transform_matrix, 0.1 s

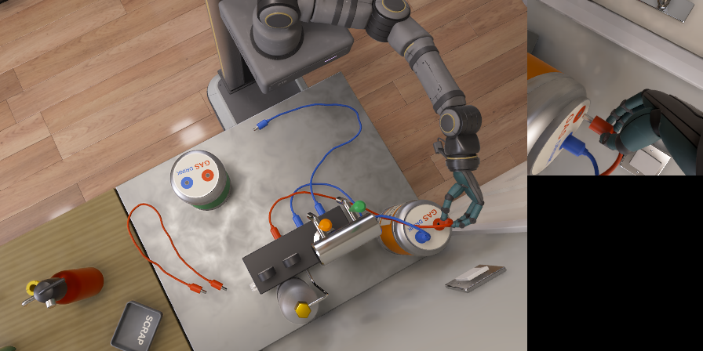R 695 95 252, 48 -80 -36, 86 51 1, 12, tips 13 26 104, 18 53 105, 4 49 105. Base. Camera 553 -296 1146, -15 8 -99, 46 89 0
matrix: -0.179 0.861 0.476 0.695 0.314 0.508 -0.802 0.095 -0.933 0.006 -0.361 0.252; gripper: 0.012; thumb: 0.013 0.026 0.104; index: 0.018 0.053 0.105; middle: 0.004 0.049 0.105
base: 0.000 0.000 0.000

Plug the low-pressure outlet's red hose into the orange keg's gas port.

matrix: -0.129 0.860 0.493 0.696 0.277 0.509 -0.815 0.094 -0.952 0.032 -0.304 0.250; gripper: 0.000; thumb: 0.014 0.038 0.100; index: 0.017 0.044 0.102; middle: 0.004 0.046 0.103
